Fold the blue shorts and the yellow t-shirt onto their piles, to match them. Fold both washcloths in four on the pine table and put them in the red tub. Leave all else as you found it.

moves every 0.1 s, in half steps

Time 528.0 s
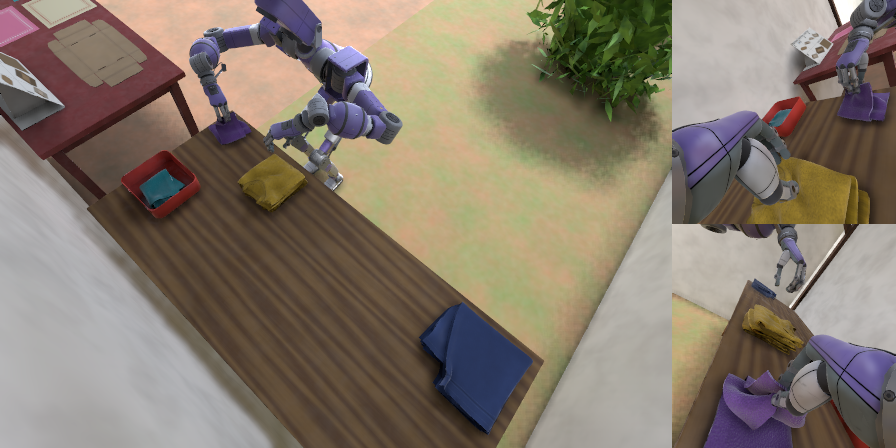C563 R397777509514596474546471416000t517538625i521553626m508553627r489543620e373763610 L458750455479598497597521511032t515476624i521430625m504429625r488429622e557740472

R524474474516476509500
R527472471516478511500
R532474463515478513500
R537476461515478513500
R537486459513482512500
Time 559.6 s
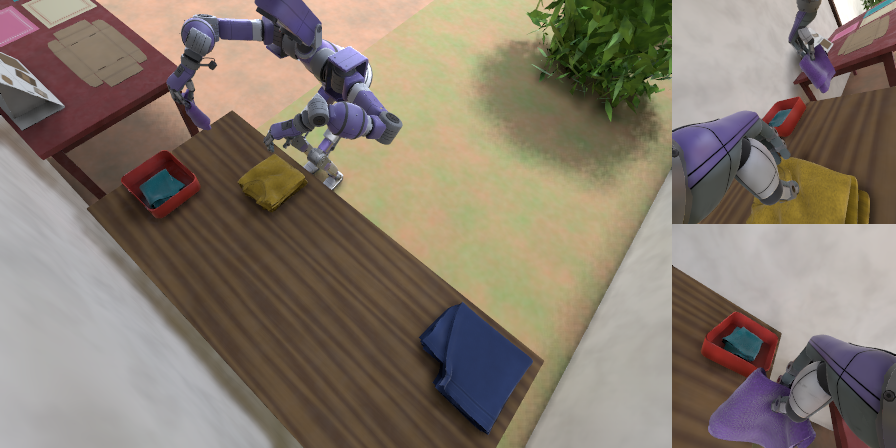C563 R370742493493599493426490434004t515532625i522550626m504551627r487549622e377728581 L458750455479598497597521511032t515476624i521430625m504429625r488429622e557740472

hold
hold
hold
B506502501
B517505502
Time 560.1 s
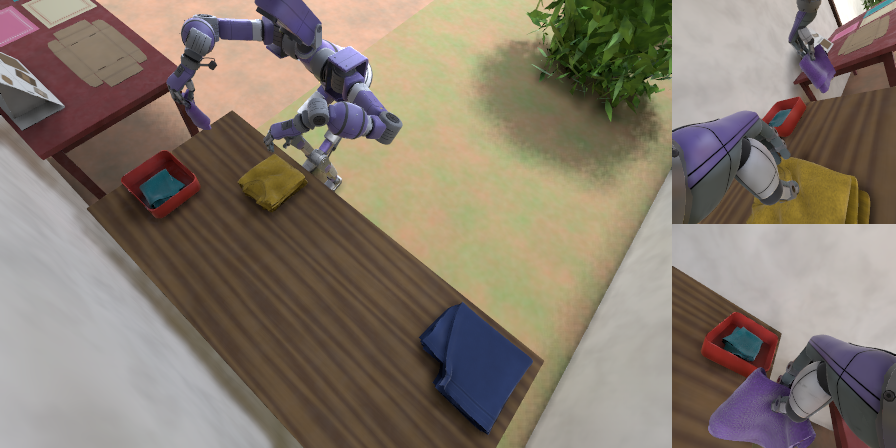C563 R370742493493599493426490434004t515532625i522550626m504551627r487549622e377728580 L458750455479598497597521512032t515476624i521430625m504429625r488429622e557740471

B530509503
B542513504
B550516505
B556518506
B558518506
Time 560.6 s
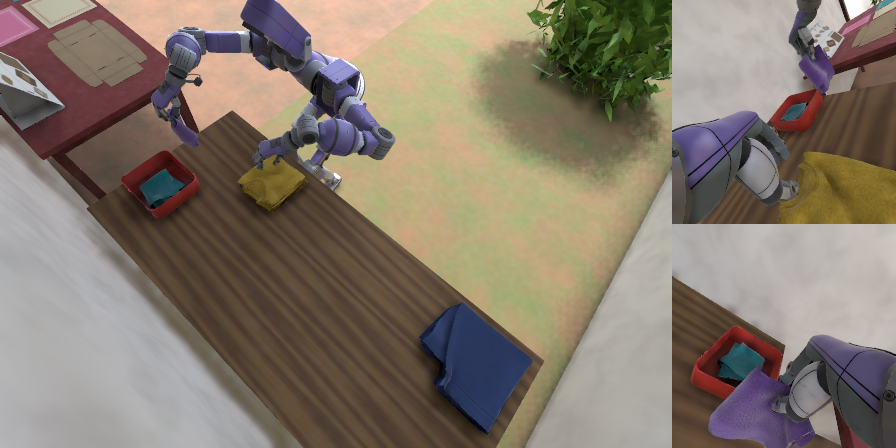C563 R360742469493599493427490433004t515532625i522550626m504551627r487549622e366728556 L449750432479598497597521513032t515476624i521430625m504429625r488429622e548740450

B558518506
B556518506
B549516505
B541512504
B529508503
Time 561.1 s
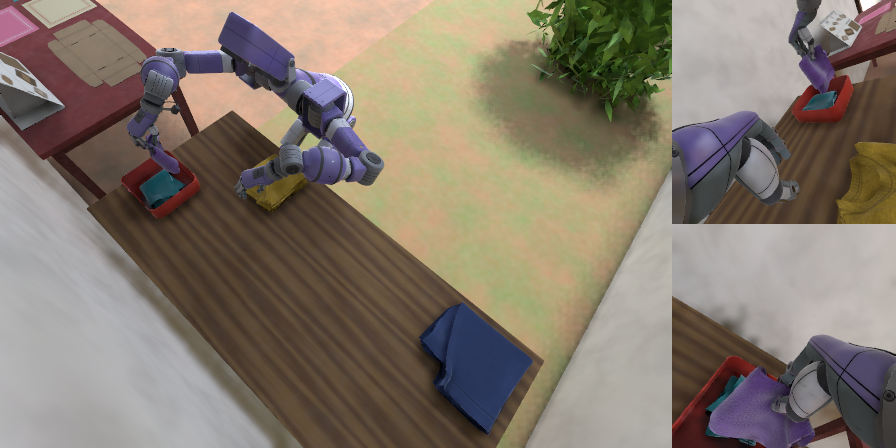C563 R349743439493600493428490431004t515532625i522550626m504551627r487549622e353728527 L439751404479598497597521515032t515476624i521430625m504429625r488429622e537740425

B517505502
hold
hold
hold
hold
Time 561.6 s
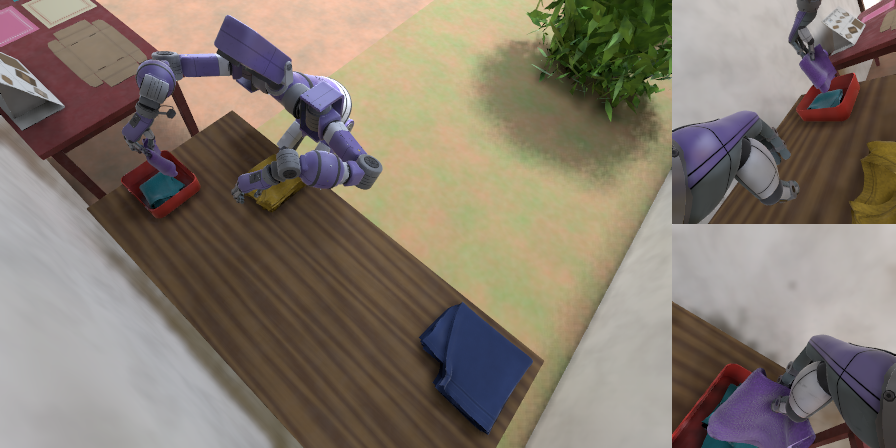C563 R348742436493599493428490431004t515532625i522550626m504551627r487549622e352728523 L438750401479598496597521515032t515476624i521430625m504429625r488429622e536740421

hold
hold
hold
hold
hold
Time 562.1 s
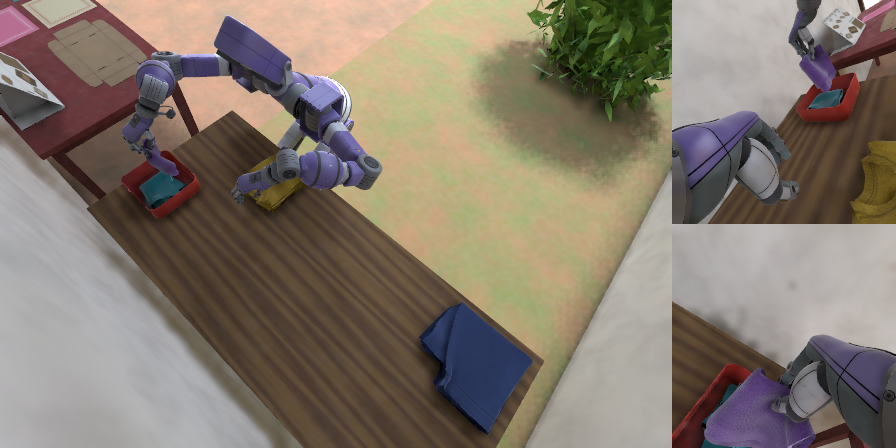C563 R348742435493599493428490431004t515532625i522550626m504551627r487549622e352728523 L437750401479598497597521515032t515476624i521430625m504429625r488429622e536740421

hold
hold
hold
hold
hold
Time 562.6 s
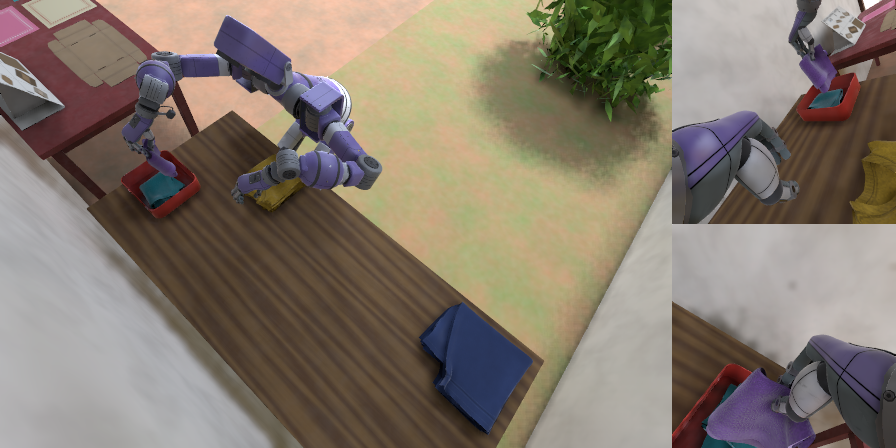C563 R348742435493599493428490431004t515532625i522550626m504551627r487549622e352728523 L437750400479598497597521515032t515476624i521430625m504429625r488429622e536740421

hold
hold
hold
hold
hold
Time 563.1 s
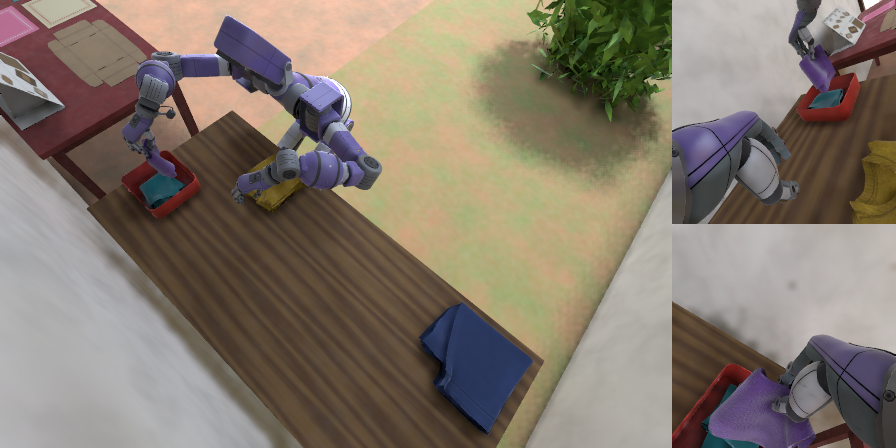C563 R348742435493599493428490431004t515532625i522550626m504551627r487549622e352728523 L437750400479598497597521515032t515476624i521430625m504429625r488429622e536740421

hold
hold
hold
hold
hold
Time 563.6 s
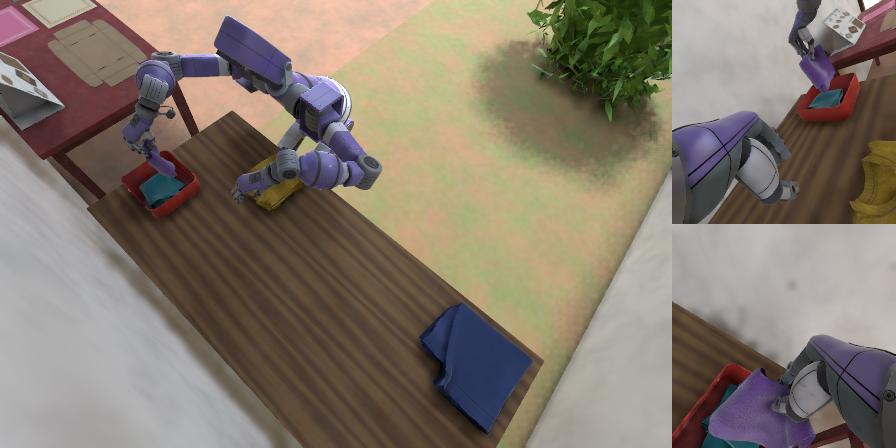C563 R348742435493599493428490431004t515532625i522550626m504551627r487549622e352728523 L437750400479598497597521515032t515476624i521430625m504429625r488429622e536740421

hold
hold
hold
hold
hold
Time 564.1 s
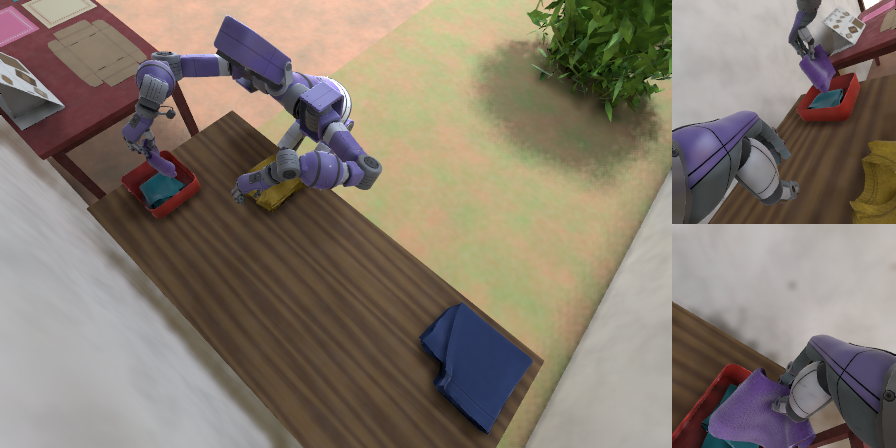C563 R348742435493599493428490431004t515532625i522550626m504551627r487549622e352728523 L437750400479598497597521515032t515476624i521430625m504429625r488429622e536740421

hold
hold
R504506501
R507512504500498500500
R509520505500496500500
R511524505500496500500
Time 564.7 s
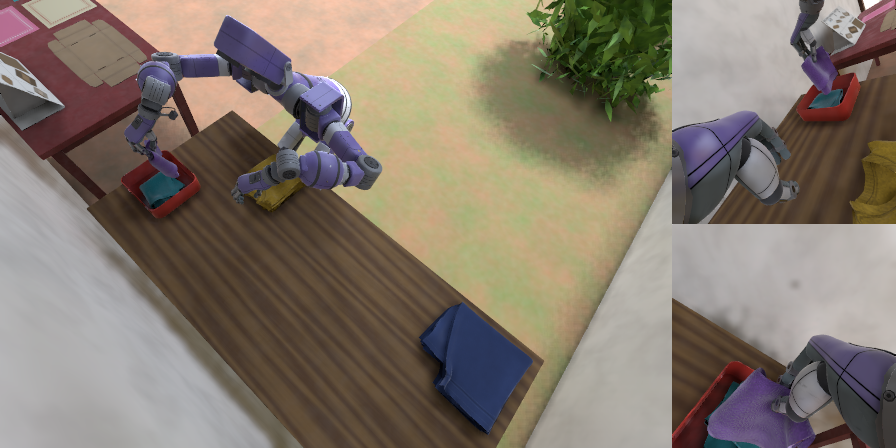C563 R349745436493599493429490430004t515532625i522550626m504551627r487549622e351729524 L437750400479598497597521515032t515476624i521430625m504429625r488429622e536740421

R511528505502496499500
R509528505502496499500
R507528504
R505528504501496498500
R504530501503496497500
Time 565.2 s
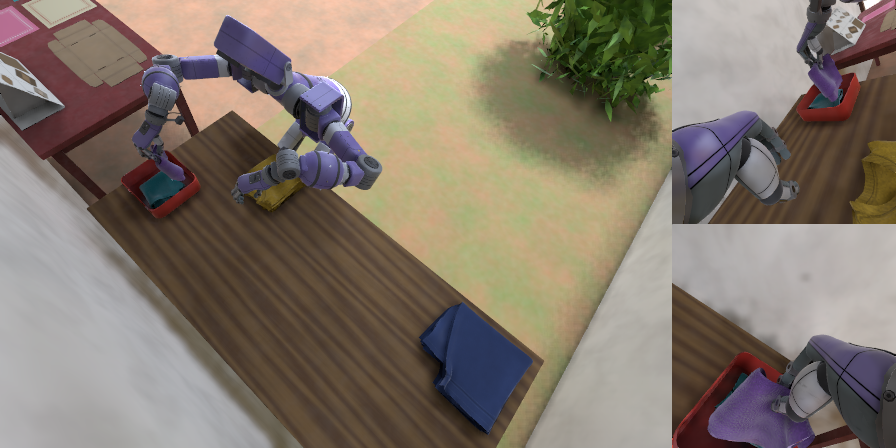C563 R351753437494600494432492428004t515532625i522550626m504551627r487549622e349734526 L437750400479598497597521515032t515476624i521430625m504429625r488429622e536740421

R502530501503496497500
R502530501502496499500
R500528500502496499500
R493524494503498497500
R487520486504500495500
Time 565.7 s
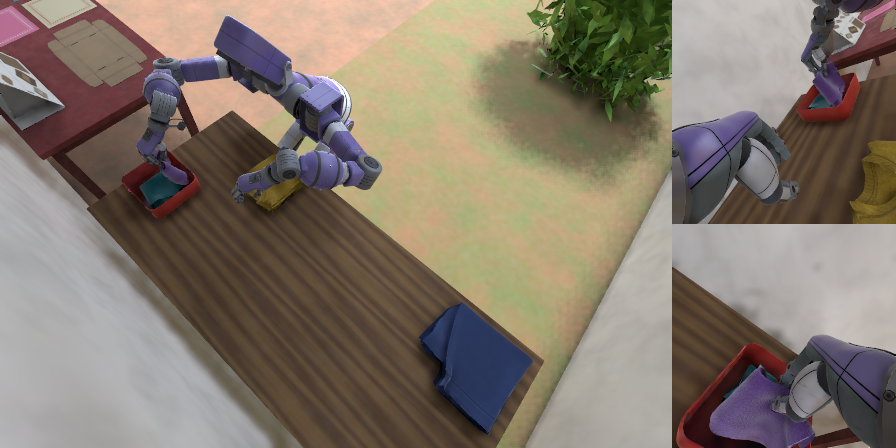C563 R351761437497600497434495425004t516532625i522550626m504551627r487549622e349738526 L437750400479598497597521515032t515476624i521430625m504429625r488429622e536740421

R486518483504500495500
R484520483505500497500e505500489
R483520480505500497500
R483518480
R484518483502500499500
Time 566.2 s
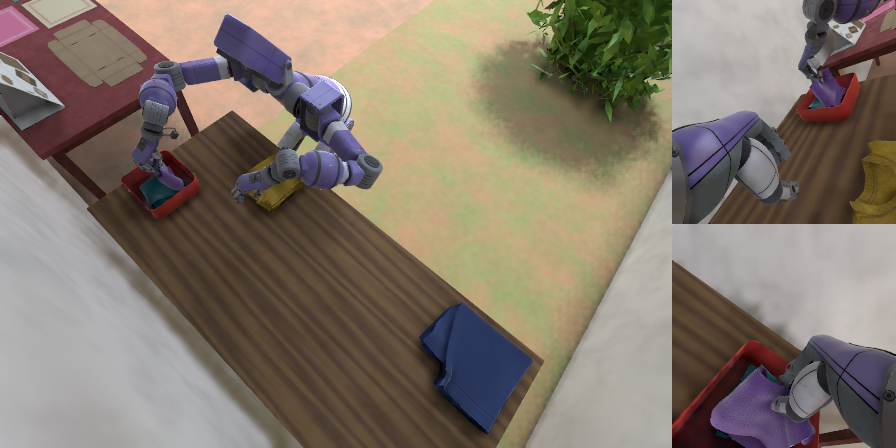C563 R347766432500600501433501425004t516532625i522550626m504551627r487549622e350739522 L437750400479598497597521515032t515476624i521430625m504429625r488429622e536739421

R486518483503500497500
R486520485503500497500
R486520485
R487516488501500498500
R492512491502500499500
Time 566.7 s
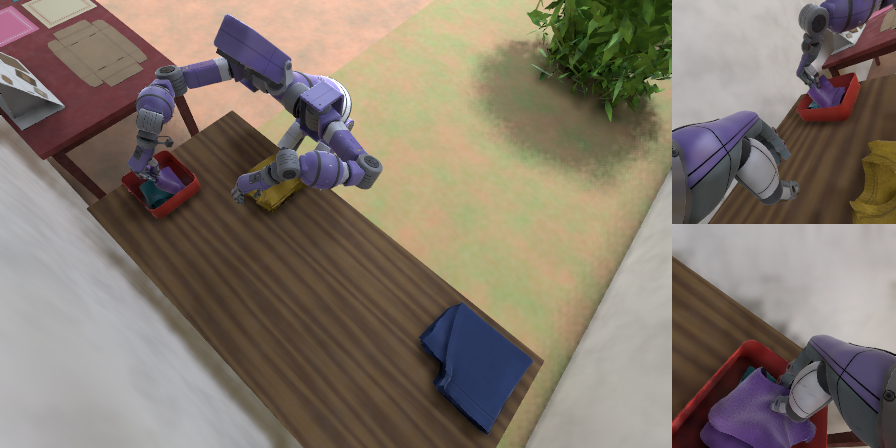C563 R343771428503600503434504425004t516532625i522550626m504551627r487549622e352741518 L437750400479598497597521515032t515476624i521430625m504429625r488429622e536739421

R497506497
R498502499500500500500
hold
hold
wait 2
R502498501
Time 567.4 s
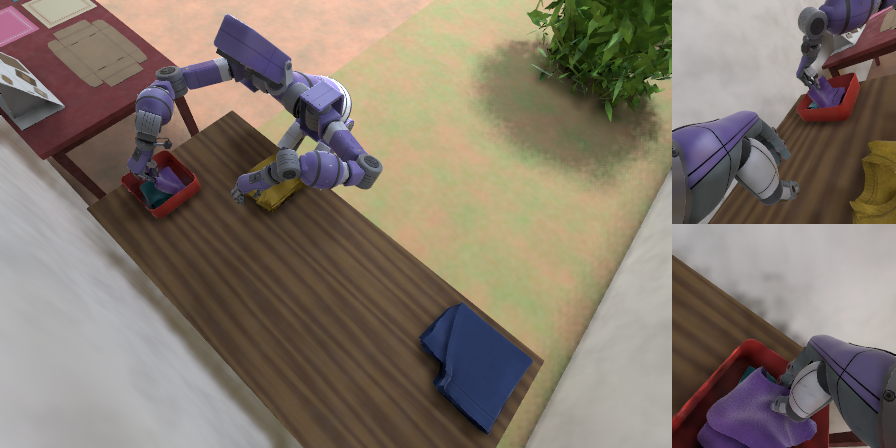C563 R343772428503600504434505425004t516532625i522550626m504551627r487549622e352741517 L437750400479598497597521515032t515476624i521430625m504429625r488429622e536739421

R501498502
hold
hold
hold
R499504498
R496510493
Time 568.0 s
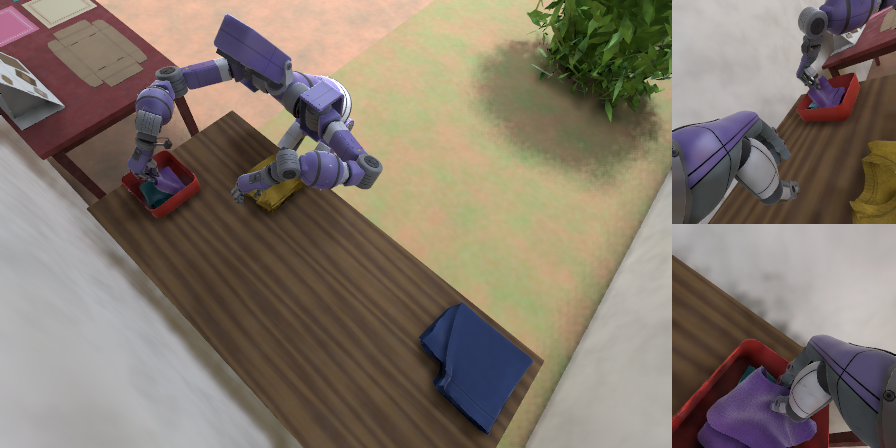C563 R343772427503600504434505425004t516532625i522550626m504551627r487549622e352741517 L437750400479598497597521515032t515476624i521430625m504429625r488429622e536739421

R493514489502500499500
R491518487
R489518488501500498500
R489520488501500498500
R491520489502500499500
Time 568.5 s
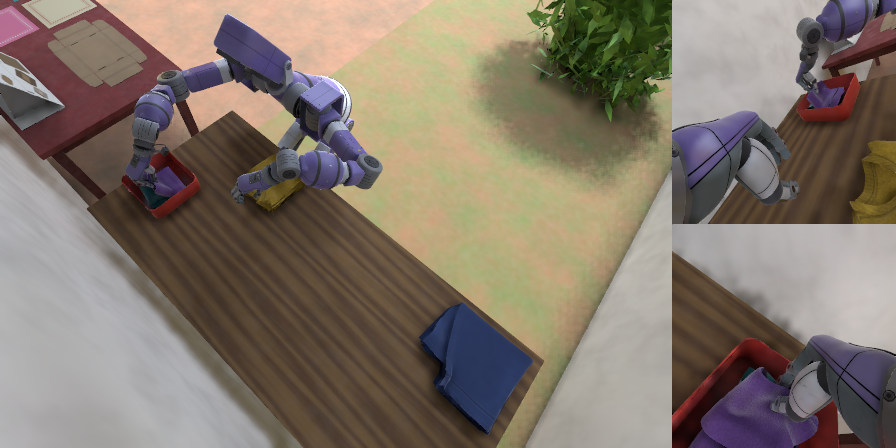C563 R340777424505600505434507426004t515532625i522550626m504551627r487549622e354743514 L437750400479598497597521515032t515476624i521430625m504429625r488429622e536739421

R490520491
R490520491
R490520491501500498500
R492522491
R493522494
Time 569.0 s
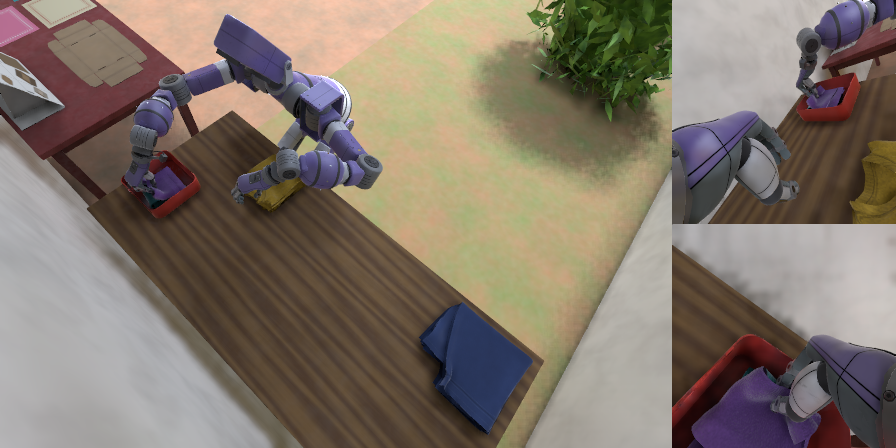C563 R338783422506600507434509426004t515531625i522550626m504550627r487549622e355745511 L437750400479598497597521515032t515476624i521430625m504429625r488429622e536739421

R497518497
R499512498
hold
R500502500
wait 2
Rt503533486i497481491m501489494r500501500
R501502502499498502500t501517494i498496498m500502498r500508500
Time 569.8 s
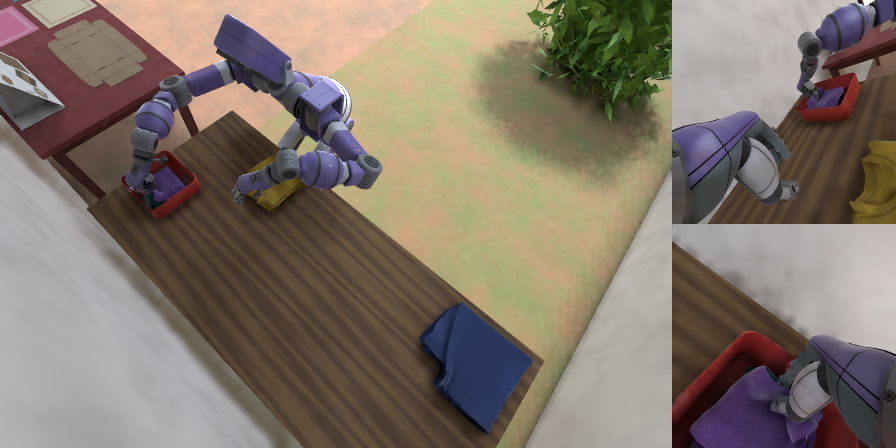C563 R337785421506600506434508425004t515531625i521550626m504551627r487549622e356747511 L437750400479598497597521515032t515476624i521430625m504429625r488429622e536739421

R503500505496498505500t500498499i499514500m500517501r499517500
R503498505494500507500t500491500i500520500m500518499r500519500
R501498502492500506500t500488500i500519498m501516498r501514500e489498517
R502500501492500506500t500488501r501508499
R501500502494500507500t500495500i500503499m500503499
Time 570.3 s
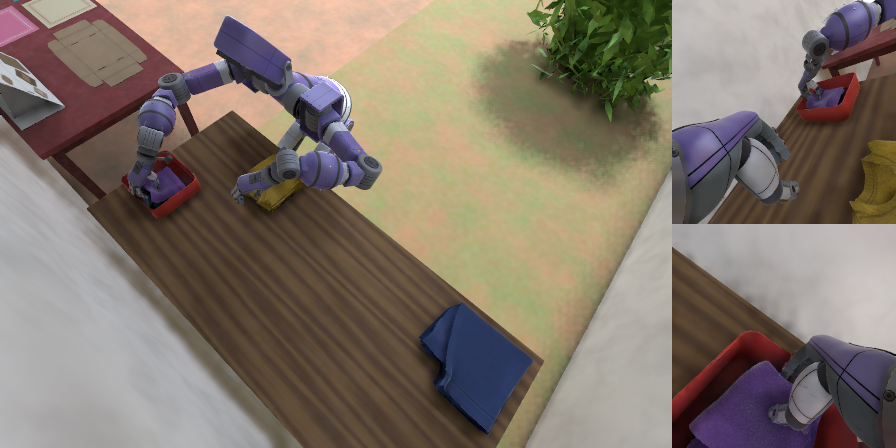C563 R338785422500600500434500425036t515522624i521573625m504572625r487570622e353747515 L437750400479598497597521515032t515476624i521430625m504429625r488429622e536740421

R502498501494500505500t500497500r500502500
R502498501494500505500t500499500i500498501
R499496502494500505500
R498490499492500506500t500500501
R497480497489500509500t500501500
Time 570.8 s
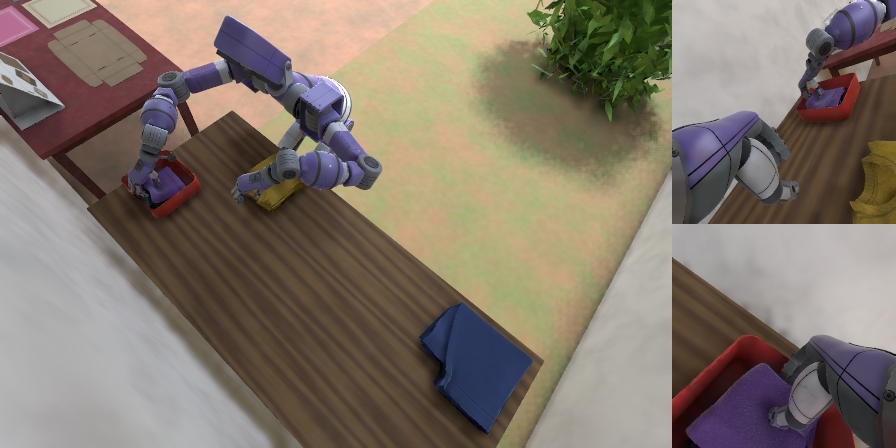C563 R337783422494600494434491425036t515520625i521571625m504571625r487572622e352748518 L437750400479598497597521515032t515476624i521430625m504429625r488429622e536740421

R495470494488500511500t500502500
R494464492489500509500
R495458494
R497450497t500501500
R504440501
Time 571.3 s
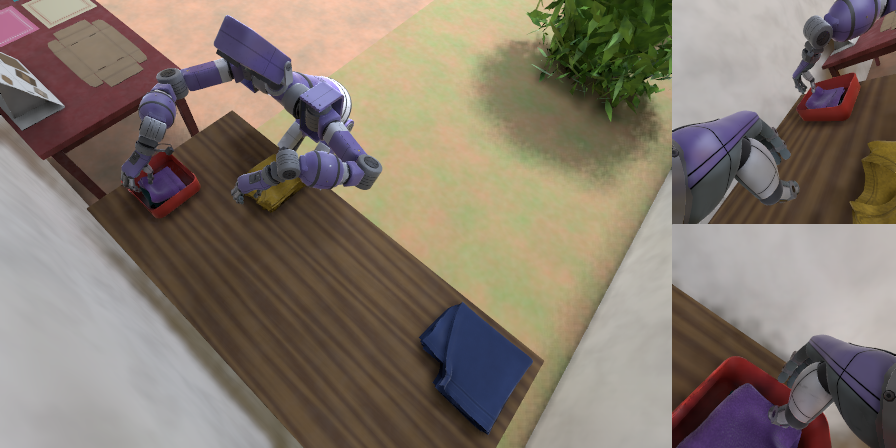C563 R336771420489599487435483426034t515522624i521571625m504571625r487572622e351745519 L437750400479598497597521515032t515476624i521430625m504429625r488429622e536740421

R510434509e500462500
R520426523e497458512
R526428533e495464517
R518452522
hold
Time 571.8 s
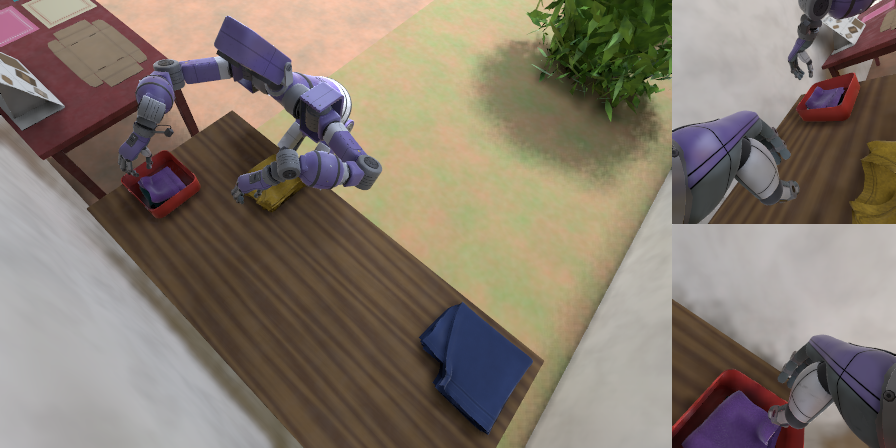C563 R341755426489599487435483426033t515523624i521571625m504571625r487572622e351736521 L438750401479598497597521515032t515476624i521430625m504429625r488429622e535740421

hold
hold
R503506505502500499500
R505512512506500495500
R506520516509500492500
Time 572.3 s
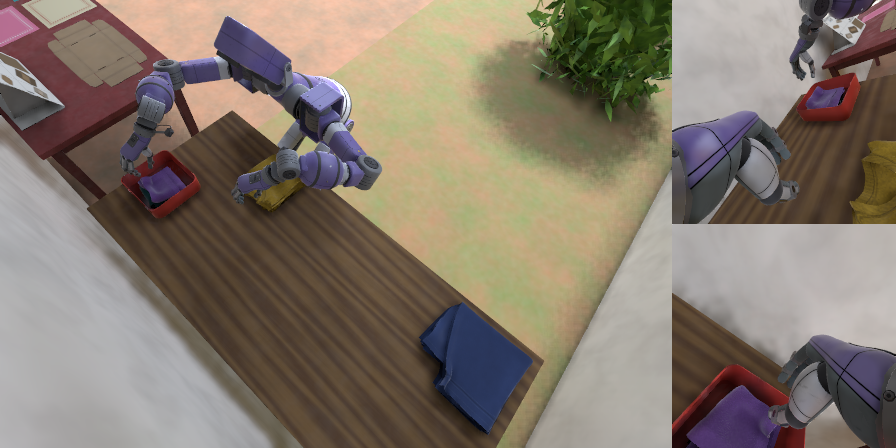C563 R341757427491599490434487426033t515523624i521571625m504571625r487572622e351736521 L437750400479598497597521515032t515476624i521430625m504429625r488429622e535740421

R505524518509500492500
R505528518511500491500
R505528518511500491500
R505528518511500491500
R503528518511500491500
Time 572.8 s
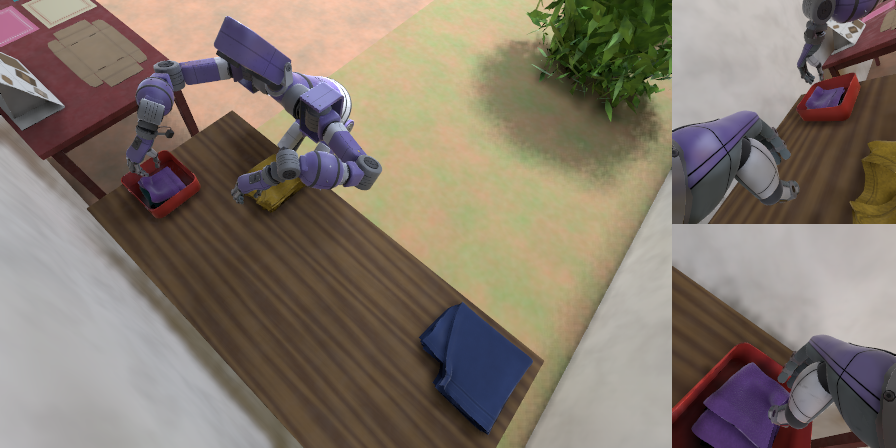C563 R343765433500600500434500425033t515523624i521571625m504571625r487572622e350739523 L437750400479598497597521515032t515476624i521430625m504429625r488429622e535740421

R503528518511500491500
R501530517511502491500
R501532517511502491500
R501532517509500490500
R502534515509500490500e498506506
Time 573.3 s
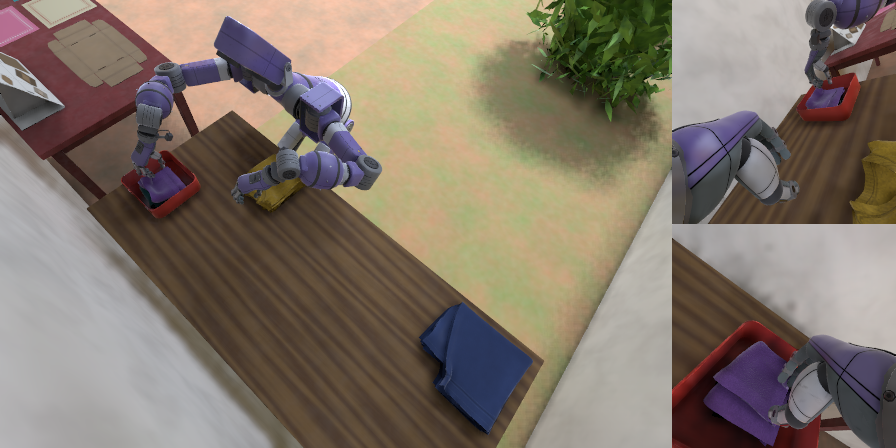C563 R344773438509599510434513426033t515523624i521571625m504571625r487572622e349742524 L437750400479598497597521515032t515476624i521430625m504429625r488429622e535740421

R499532510511500491500
R494530500509500492500
R491530489506500495500
R485520481
R480510477
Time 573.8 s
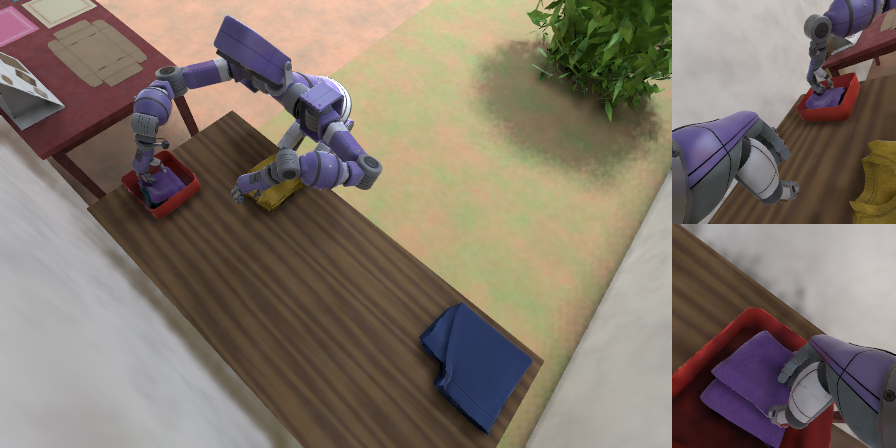C563 R341780436513598516435521427033t515523624i521571625m504571625r487572622e350744521 L437750400479598497597521515032t515476624i521430625m504429625r488429622e536740421

R478506475
R476508474
R476510474498500501500
R480510477494500505500
R484510483494500505500
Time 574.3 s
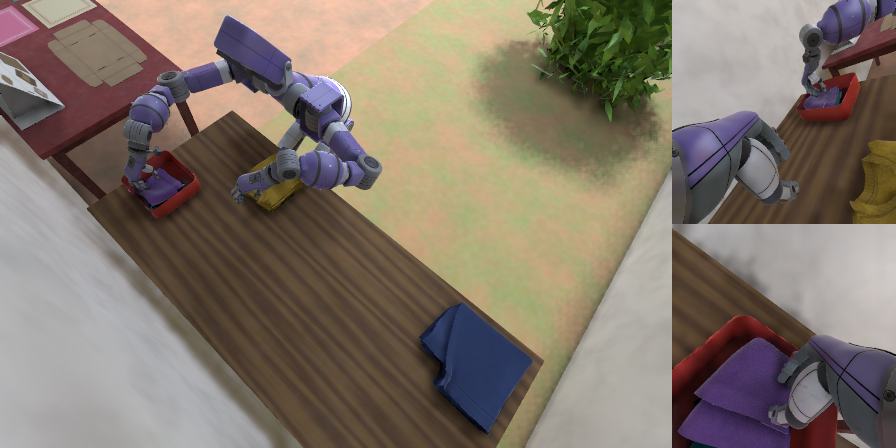C563 R335783429512598513434518427033t515523624i521571625m504571625r487572622e353745515 L437750400479598497597521515032t515476624i521430625m504429625r488429622e536740421

R489508488494500505500m500500501
R493504494497500503500
hold
hold
hold
R502492501498500501500
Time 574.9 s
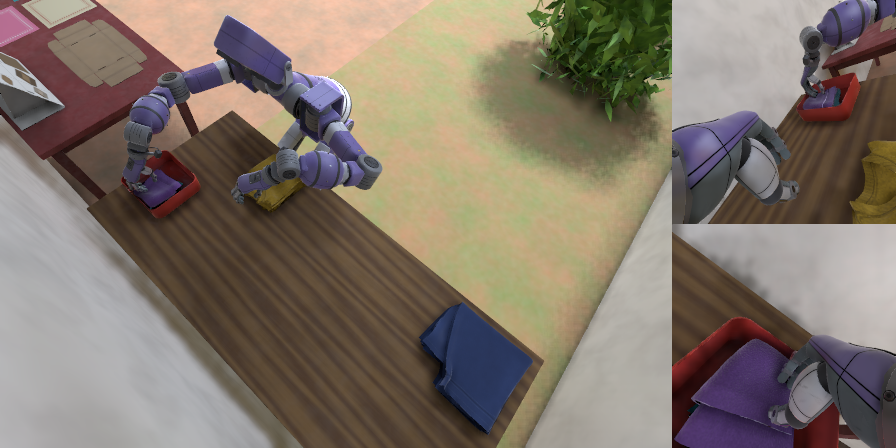C563 R334783428510599512434516426033t515523625i521571625m504570626r487572622e353745515 L437750400479598497597521515032t515476624i521430625m504429625r488429622e536740421

R505480504497500503500m501501500
R507468506494500505500
R508460507491500508500
R508456507489500509500m499500500e489482524
R510458507489500509500e489480522
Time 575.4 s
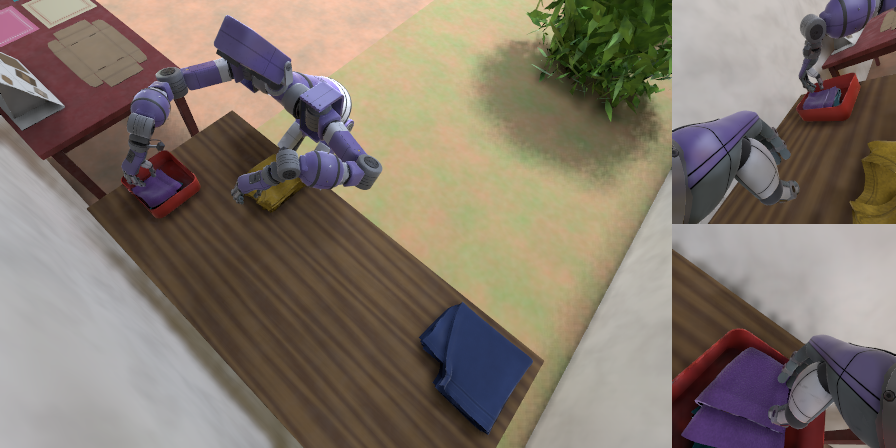C563 R336775429504600505434507425033t515523625i521571625m505571626r487572622e351742519 L437750400479598497597521515032t515476624i521430625m504429625r488429622e536740421

R510458507491500508500
R513456506491500508500
R513458506491500508500
R514460508492500506500
R514460508494500507500
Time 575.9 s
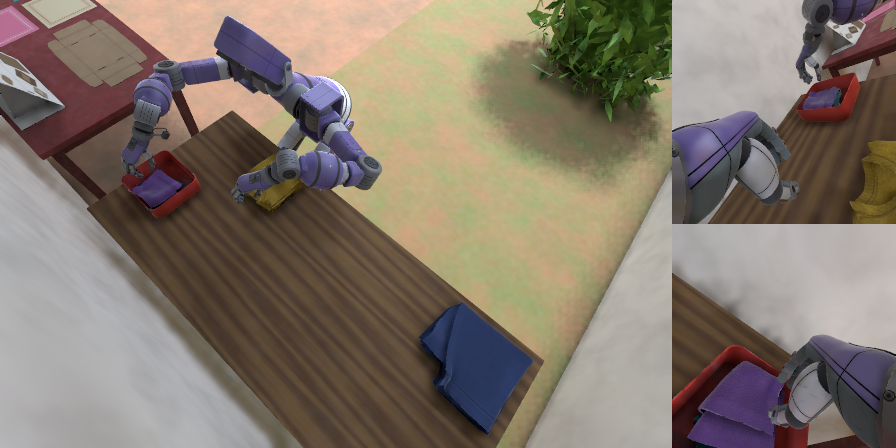C563 R339763431497600496433495425033t515523625i521571625m504571626r487572622e350738523 L437750400479598497597521515032t515476624i521430625m504429625r488429622e536740421

R514460508494500507500
R517458507492498506500
R516462509494500505500
R512470508497500503500
R509480505497500503500
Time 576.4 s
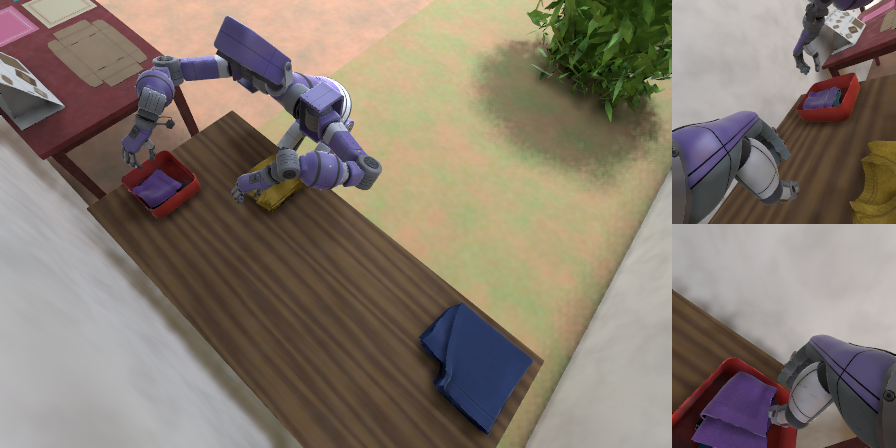C563 R343753433491599491434487426033t515523625i521571625m504571626r487572622e349735525 L437750400479598497597521515032t515476624i521430625m504429625r488429622e536740421

R504490501
hold
R500500500
hold
Rt500498500i500503500m500502500r500502500 Lt500504500i500497500m500497500r500496500
R504498507t500492500i500508500m500508500r500508500 L502498501t500509500i500491500m500491500r500491500
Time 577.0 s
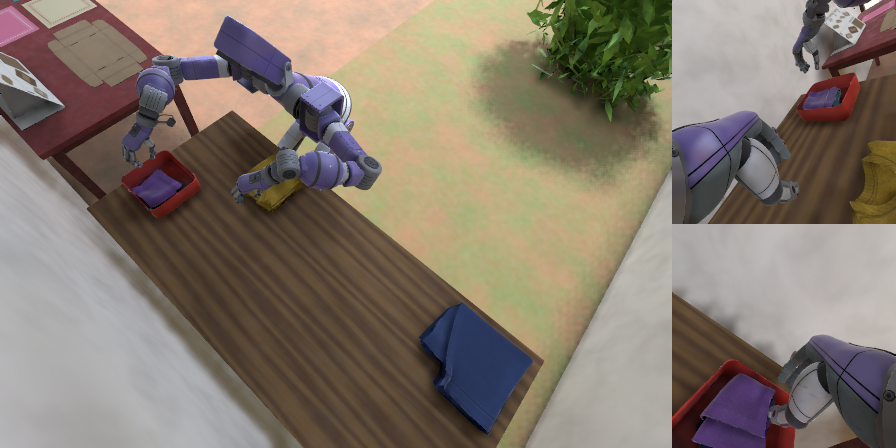C563 R344752433491599490434486426035t515522625i521572626m504572626r487573622e349735526 L437750400479598497597521515035t515478624i521428625m504428625r488427622e536740421

R510496515t500487500i500513500m500513500r500512500e496494513 L505496504t500514500i500486500m500486500r500488500
R516492524498500501500t500483500i500516500m500517500r500517500e494494521 L508494507t500517500i500483500m500483500r500486500
R521490529t500482500i500518500m500517500r500517500e493496523 L510492507t500518500i500482500m500483500r500483500
R522490532t500482500i500518500m501518500r500518500e495496525 L510490507499500502500t500516501i500482500m500482500r500484499e510496507
R520492531500500500500t500483498i500514499m501517499r500516499 L511492505t500517499i500485499m500483500r500481499e512496508
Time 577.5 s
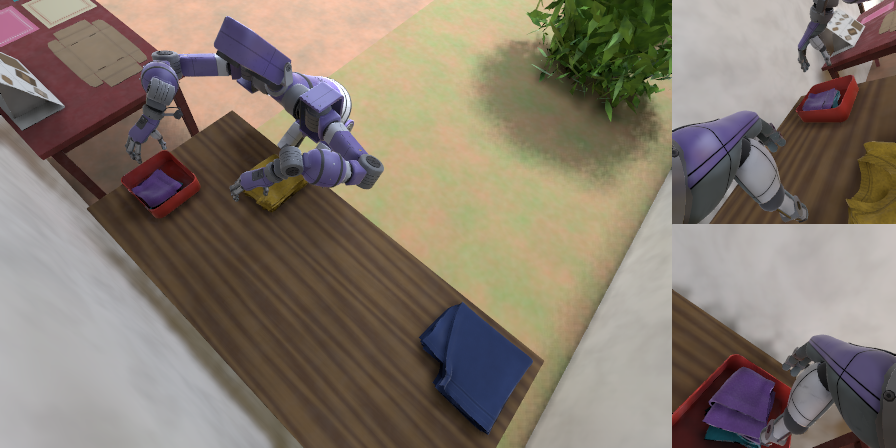C563 R348749441490599488434485426088t515496625i521599626m504598626r487598622e348733531 L440748402478598496596522515087t515504625i521400626m504402625r488404622e537740422

R520490531i500508499r500511499 L511492505i500491498e510496507
R520492531500500500500i500504499 L510494507i500496499r500492500
R522490532498500501500r500502500 L510492507
R522492532 L510492507
R520490531 L511492505499502502500
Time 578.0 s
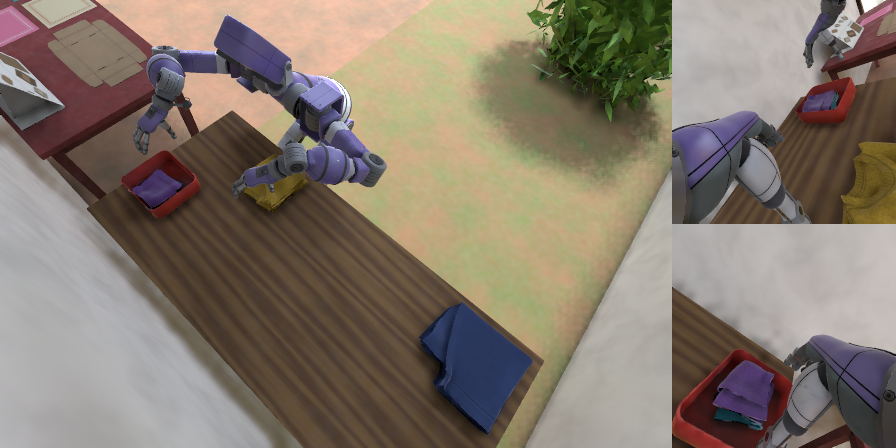C563 R354747449489598487434483427096t515488623i521605624m504606625r487607621e346733537 L443746404478598496596522515096t515512623i521396625m504394625r488393622e539740424

R520490531500498500500 L511492505
R520490531499500502500 L510492507
R522490532 L510490507
R521490533500500500500 L510492507
R520492531 L510492507502500501500
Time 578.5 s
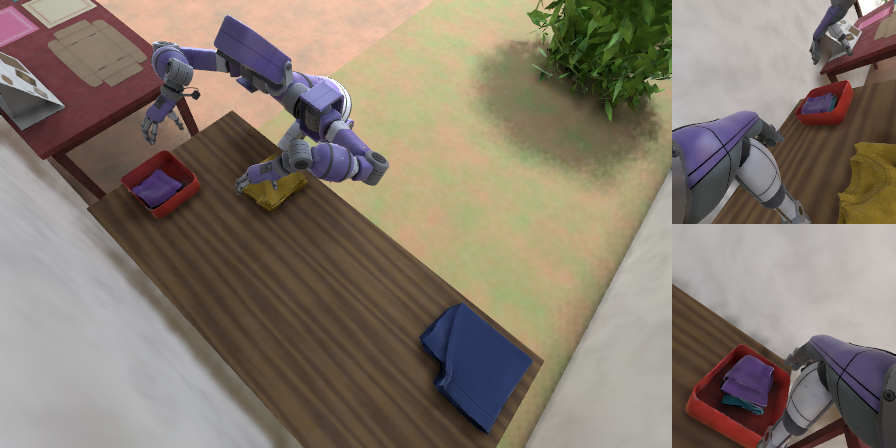C563 R360744458488598486435481427096t515488623i521605624m504606625r487607621e346732542 L446744406477597496596523515096t515512623i521396625m504394625r488393622e542740425

R522492532499500502500e500488523 L510492507
R522490532 L511492505
R520490531 L512492508499500502500
R520490531500500500500 L510492507
R520490531 L511492505
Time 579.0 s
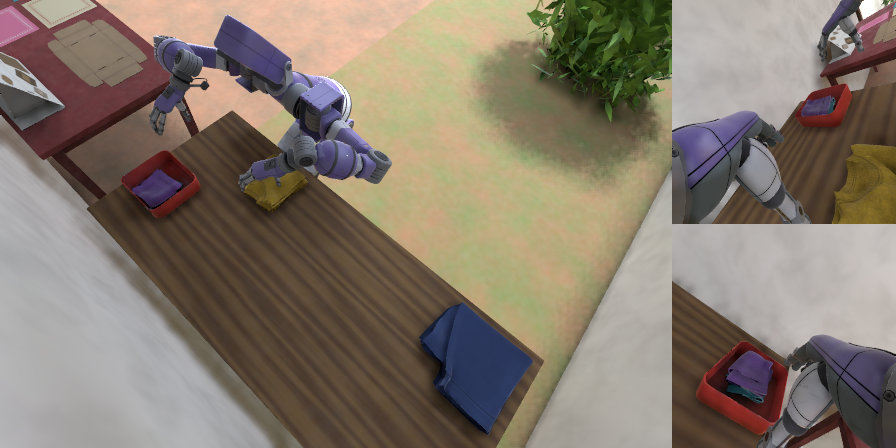C563 R365742467487598485435480427096t515488623i521605624m504606625r487607621e346729547 L449742408476597496596524515096t515512623i521396625m504394625r488393622e544739427

R520492531498500499500 L511492505
R516494524 L507494504
R510496515 L505496504
R506496508
hold
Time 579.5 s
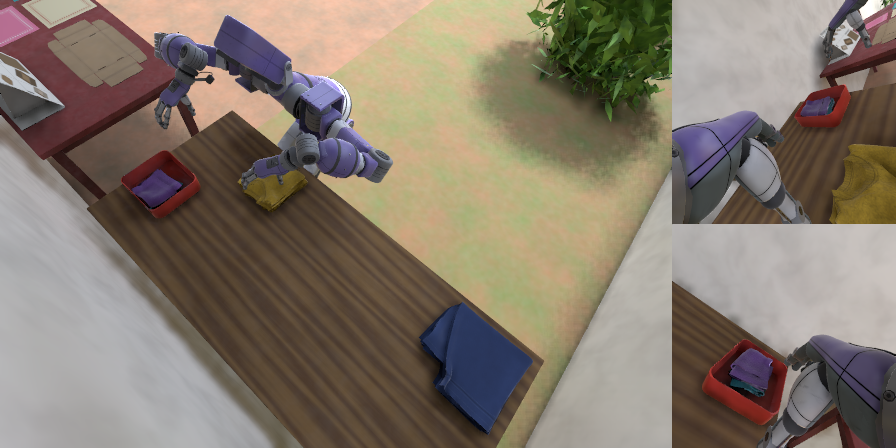C563 R368740471487598484435479427096t515488623i521605624m504606625r487607622e346728550 L450740409476597496596524515096t515512623i521396625m504394625r488393622e545739428

R500500500
hold
hold
R500500500499500502500
hold
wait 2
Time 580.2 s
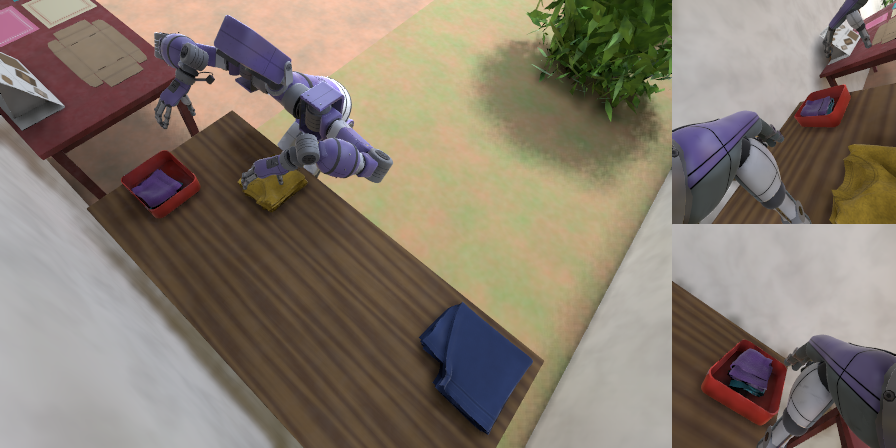C563 R368740471486598484435479427096t515488623i521605624m504606625r487607622e346728550 L450740409476597497596524515096t515512623i521396625m504394625r488393622e545739428

hold
hold
hold
hold
hold
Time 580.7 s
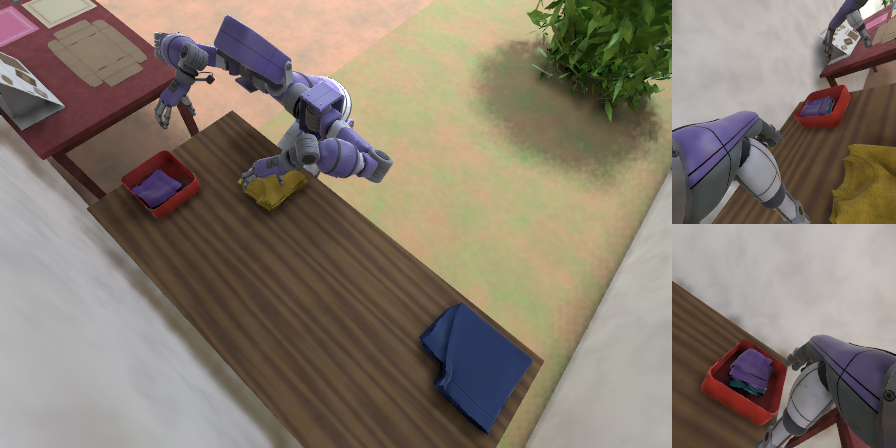C563 R368740471486598484435479427096t515488623i521605624m504606625r487607621e346728550 L450740409476597497596524515096t515512623i521396625m504394625r488393622e545739428

done
